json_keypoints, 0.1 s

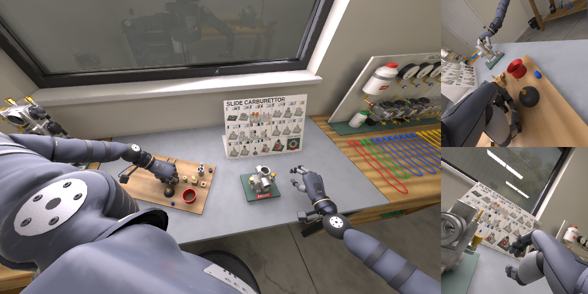R 566 -48 73, 50 51 -70, 63 34 70, 23, tips 15 28 124, 24 66 125, 6 66 126, -10 40 66, -21 39 60. L 274 413 9, 4 -8 -100, -40 91 -9, 0, tips 17 -35 106, 19 -55 108, 6 -44 72, -10 -41 64, -22 -39 58. Base. Head 32 48. Camera 117 42 631, 56 36 -74, 54 -84 0
{"right": {"points": [506.1, -108.9, 156.6, 552.5, -55.0, 57.6, 579.7, -40.5, 87.6], "thumb": [14.7, 27.8, 124.1], "index": [23.7, 65.7, 125.1], "middle": [6.0, 65.9, 125.7], "ring": [-10.2, 40.3, 66.0], "little": [-21.2, 39.1, 59.5]}, "left": {"points": [269.7, 422.7, 128.4, 270.1, 421.9, 8.0, 278.0, 403.6, 9.8], "thumb": [17.2, -34.7, 106.0], "index": [18.8, -55.4, 107.6], "middle": [6.4, -44.0, 71.9], "ring": [-10.1, -40.7, 64.2], "little": [-21.6, -39.4, 57.8]}, "base": [0.0, 0.0, 0.000], "head": [0.566, 0.838]}

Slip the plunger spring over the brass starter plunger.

{"right": {"points": [506.1, -108.9, 156.6, 552.6, -55.1, 57.6, 579.7, -40.5, 87.6], "thumb": [14.2, 28.0, 124.1], "index": [23.4, 66.4, 125.0], "middle": [5.3, 66.3, 126.1], "ring": [-10.1, 40.3, 65.6], "little": [-21.6, 39.1, 59.6]}, "left": {"points": [269.7, 422.6, 128.4, 270.0, 422.0, 8.0, 278.1, 403.4, 9.8], "thumb": [17.2, -36.2, 105.3], "index": [18.8, -53.4, 106.9], "middle": [6.4, -43.8, 70.6], "ring": [-10.1, -41.2, 62.9], "little": [-21.4, -39.4, 57.4]}}
